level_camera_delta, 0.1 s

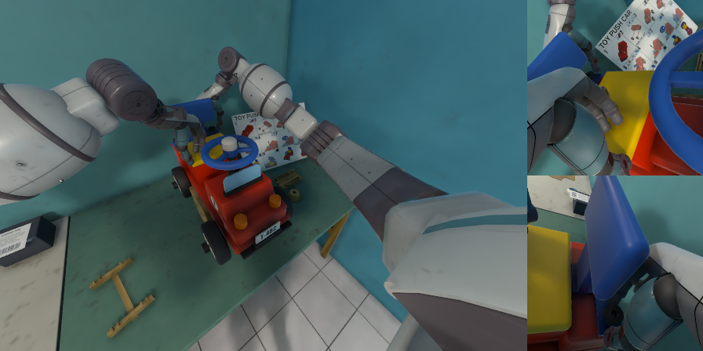R -219 333 692, 1 100 -7, -99 0 -13, 18, tips 17 31 153, 29 84 155, 9 55 88. L -220 316 466, 0 100 2, -14 3 -99, 43, tips 21 -26 153, 34 -90 155, 9 -90 155. Base. Head -36 41. Camera 1415, 0 66 75, 100 0 0

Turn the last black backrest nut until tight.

R499501501500500500488t484510500i514491500m500500500 L499511500497500501501t500500500i500499500m500498501 B500500500
